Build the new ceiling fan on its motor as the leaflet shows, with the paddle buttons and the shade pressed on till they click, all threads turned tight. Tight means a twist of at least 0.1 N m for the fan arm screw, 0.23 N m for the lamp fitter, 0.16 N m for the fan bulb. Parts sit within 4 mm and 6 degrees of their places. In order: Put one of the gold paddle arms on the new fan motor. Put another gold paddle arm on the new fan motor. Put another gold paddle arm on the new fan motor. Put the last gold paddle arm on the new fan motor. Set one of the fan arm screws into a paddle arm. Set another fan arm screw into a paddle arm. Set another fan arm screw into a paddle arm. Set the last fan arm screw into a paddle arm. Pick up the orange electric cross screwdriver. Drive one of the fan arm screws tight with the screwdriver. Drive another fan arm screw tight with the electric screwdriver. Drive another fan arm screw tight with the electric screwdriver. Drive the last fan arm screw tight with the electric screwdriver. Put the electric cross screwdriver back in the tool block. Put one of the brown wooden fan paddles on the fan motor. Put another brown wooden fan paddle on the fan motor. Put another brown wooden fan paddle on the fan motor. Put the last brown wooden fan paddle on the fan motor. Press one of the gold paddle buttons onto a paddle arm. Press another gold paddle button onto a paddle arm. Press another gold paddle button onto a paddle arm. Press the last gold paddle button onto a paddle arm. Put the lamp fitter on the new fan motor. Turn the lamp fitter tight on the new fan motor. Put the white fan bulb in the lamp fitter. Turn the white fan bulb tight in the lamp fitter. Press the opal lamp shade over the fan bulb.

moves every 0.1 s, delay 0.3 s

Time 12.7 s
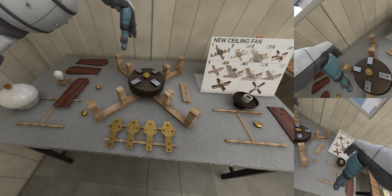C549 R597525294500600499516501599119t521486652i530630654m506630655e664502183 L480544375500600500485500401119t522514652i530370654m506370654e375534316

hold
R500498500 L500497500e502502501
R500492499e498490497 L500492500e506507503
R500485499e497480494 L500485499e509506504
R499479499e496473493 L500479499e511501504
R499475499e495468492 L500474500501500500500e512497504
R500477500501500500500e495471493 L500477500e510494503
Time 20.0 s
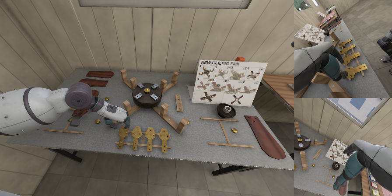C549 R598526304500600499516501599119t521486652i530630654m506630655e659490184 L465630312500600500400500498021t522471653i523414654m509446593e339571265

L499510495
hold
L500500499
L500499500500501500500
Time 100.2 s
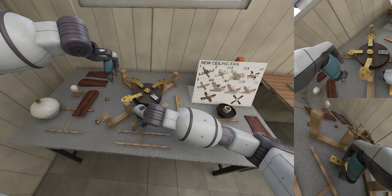C549 R489647332498600503452497588009t524536634i527576636m509555586e615608278 L456585364500600500481500402020t522470653i523414655m508446593e346528288

hold
R500498500t501513495i502488494m500500498
R500490501
R501478501500502500500t501514494i502487493e500491508
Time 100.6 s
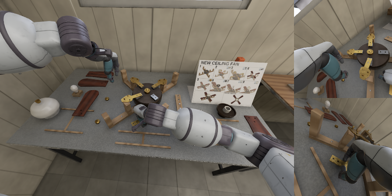C549 R489647332499600503452497588009t524536634i526576636m509555583e615608278 L456585364500600500481500402020t522470653i523414655m508446593e346528288

R505465504500507500500e498488513
R509455508500514499500t502515493i503486492m500501498e494487517
R515454513499521499500e488489519
R519458517498527499500e483491520
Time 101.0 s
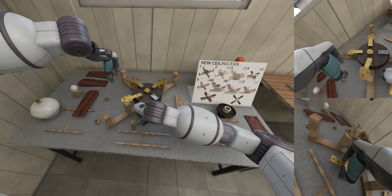C549 R490641333499600503454497589009t524536634i526576636m509555582e615606279 L456585364500600500481500402020t522470653i523414655m508446593e346528288

R522473518498531498500e481497518
R522485519498533497500e479500515
R523494520498533497500e478503512
R522496519498532498500e481501512
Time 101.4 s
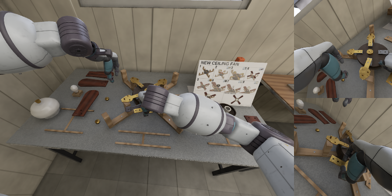C549 R497622339500600502486498599010t524536634i527575636m509556580e611602286 L456585364500600500481500402020t522470653i523414655m508446593e346528288

R519499516498527498500e493481519
R515497514499523498500e506451529
R514496514499521498500e511434532
R516497515498523499500e507432530
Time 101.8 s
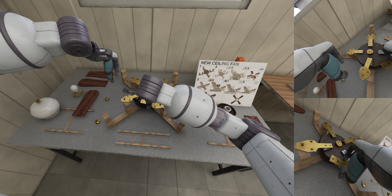C549 R506620347501600498532502595010t524536634i527575636m509556580e603602291 L456585364500600500481500402020t522470653i523414655m508446593e346528288

R518497517498526500500e503435526
R517499515498524500500e499452518
R512501510498517500500e497472510
R506502505499509500500e497487505
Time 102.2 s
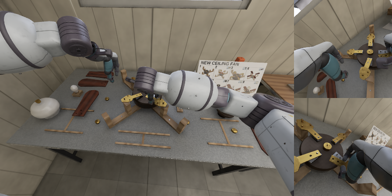C549 R513619353502600496562502578010t524536634i527575636m509556580e606579303 L456585364500600500481500402020t522470653i523414655m508446593e346528288

hold
hold
hold
hold
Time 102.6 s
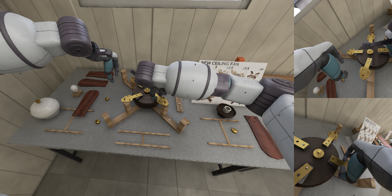C549 R518620357501600495578503563010t524536634i527575636m509556580e606565308 L456585364500600500481500402020t522470653i523414655m508446593e346528288

R501502499500501498500e497492504
R502505498500502496500e494484507
R501507498500502497500e495486506
R500507499e498490503
R500508500e499492502
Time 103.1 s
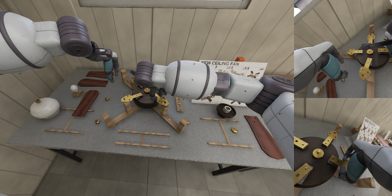C549 R518620356503600495578501562010t524536634i527575636m509556580e605563309 L456585364500600500481500402020t522470653i523414655m508446593e346528288

R500507500e498492502
Re500496501
hold
hold
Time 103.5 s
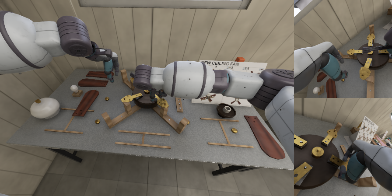C549 R519623356504600495579499561010t524536634i527575636m509556580e604558310 L456585364500600500481500402020t522470653i523414655m508446593e346528288

hold
R500500500t501512495i501489495m500500499 L501495500500502500500
Rt500504498i500496498 L502494500500506500500
Rt500499500i501500500m500500501 L506512502500515500500
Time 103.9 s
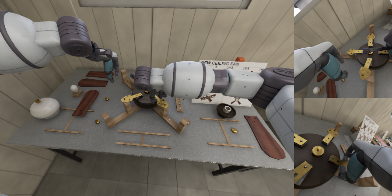C549 R519624356504600495579500561010t525536634i527575636m509556580e604557311 L456585364500600500481500402020t522470653i523414655m508446593e346528288

Ri500501500m500500501 L509534504500524500500
Rt500499500 L511547505500530500500e500514501
Rt500498500i499503500m500500501 L511550506500532499500e502512504
Rt500496499i499507499m500499506 L510548505500529499500e504512507
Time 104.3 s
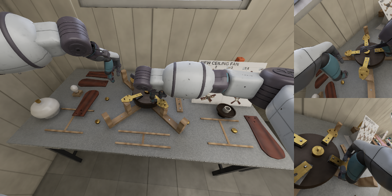C549 R519624356504600495579500561010t524535634i527576636m509556580e604557311 L458588365499600500466500406020t522470653i523414655m508446593e346528288

Rt500493500i499510499m500500507 L508544503500523499500e506513509
Ri499509499m500500508 L506533502500513499500e506509508
R500499500t500498500m500500506 L502524500500505499500e503507504
R500490500m500499505e500485503 L500512500
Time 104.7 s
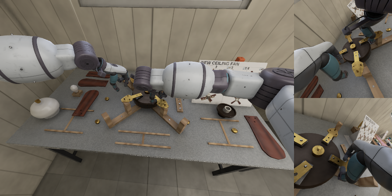C549 R519624356504600495579500561016t524532633i526581635m509555584e604558311 L462608366499600500429499429020t522470653i523414655m508446593e347534289

R501480498500498500500e503467504
R510467497501489500500e517453496
R521463494501479501500e537456482
R530461491501471502500e554464467 L501500499
